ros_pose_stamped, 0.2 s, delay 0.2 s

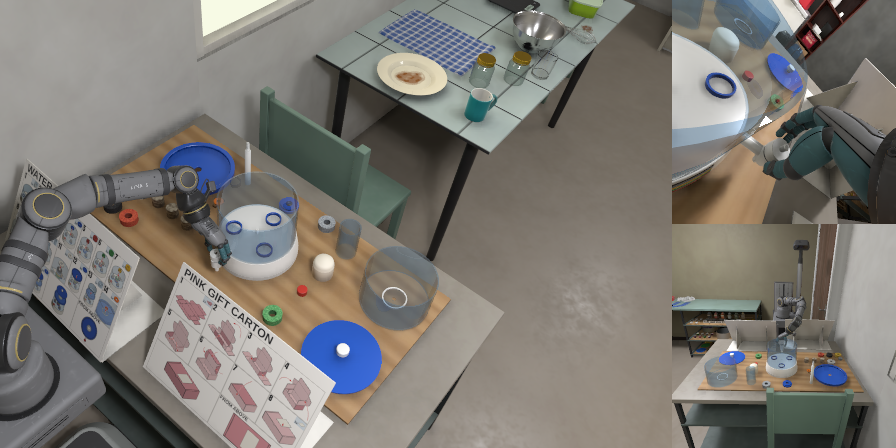R 574 -7 117, 0 1 -100, -10 -99 -1, 37, tips 12 14 105, 20 63 106, 5 64 105. Base. Camera -45 -706 1317, 57 34 -75, 62 -78 11
pose: {position: {x: 0.5736, y: -0.0066, z: 0.1173}, orientation: {x: -0.999, y: 0.053, z: 0.000, w: 0.005}}
gripper: {position: 0.0368}
thumb: {thumb_x: 0.0116, thumb_y: 0.0140, thumb_z: 0.1048}
index: {index_x: 0.0204, index_y: 0.0632, index_z: 0.1056}
middle: {middle_x: 0.0055, middle_y: 0.0636, middle_z: 0.1053}
base: {forward: 0.0000, left: 0.0000, turn_left: 0.000}

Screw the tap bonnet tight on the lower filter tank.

pose: {position: {x: 0.5723, y: -0.0076, z: 0.1177}, orientation: {x: -0.933, y: -0.360, z: 0.001, w: 0.001}}
gripper: {position: 0.0382}
thumb: {thumb_x: 0.0126, thumb_y: 0.0139, thumb_z: 0.1048}
index: {index_x: 0.0204, index_y: 0.0644, index_z: 0.1055}
middle: {middle_x: 0.0055, middle_y: 0.0649, middle_z: 0.1052}
